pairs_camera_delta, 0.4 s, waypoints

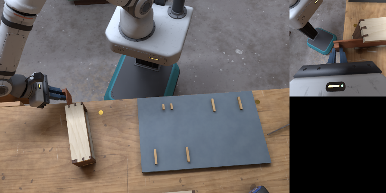R -303 -4 911, 62 17 77, 24 89 -39, 12. Camera 869, 0 -41 -91

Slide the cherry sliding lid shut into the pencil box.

position x=+13 y=+45 z=-20 rotation rx=-0.2 ry=+0.1 rz=+0.0 grip=-12
